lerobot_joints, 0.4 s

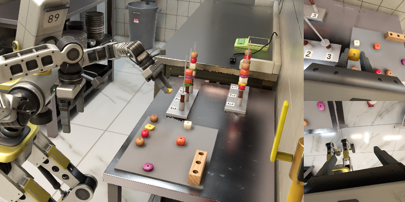R joints 7 129 27 114 -40 99 -144, 279 -292 276, 0 0 -100, 0 -100 0, 110. L joints 84 59 -65 119 -116 77 46, 513 206 168, 69 -16 -70, -23 -97 0, 33. Torso joints 237. Base. Camera 603 -1158 812, -10 88 -46, 99 14 5
{"right_j1.pos": 7.1, "right_j2.pos": 129.1, "right_j3.pos": 26.9, "right_j4.pos": 114.4, "right_j5.pos": -39.6, "right_j6.pos": 99.2, "right_j7.pos": -144.0, "right_grip.pos": 100, "left_j1.pos": 83.9, "left_j2.pos": 58.8, "left_j3.pos": -64.9, "left_j4.pos": 119.4, "left_j5.pos": -115.6, "left_j6.pos": 77.1, "left_j7.pos": 46.2, "left_grip.pos": 30, "t1.pos": 236.8, "forward.pos": 0.0, "left.pos": 0.0, "turn_left.pos": 0.0}

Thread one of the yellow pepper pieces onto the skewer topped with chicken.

{"right_j1.pos": 7.1, "right_j2.pos": 129.1, "right_j3.pos": 26.9, "right_j4.pos": 114.4, "right_j5.pos": -39.7, "right_j6.pos": 99.2, "right_j7.pos": -143.9, "right_grip.pos": 100, "left_j1.pos": 88.2, "left_j2.pos": 67.2, "left_j3.pos": -58.7, "left_j4.pos": 112.7, "left_j5.pos": -104.0, "left_j6.pos": 79.8, "left_j7.pos": 32.7, "left_grip.pos": 28, "t1.pos": 236.8, "forward.pos": 0.0, "left.pos": 0.0, "turn_left.pos": 0.0}
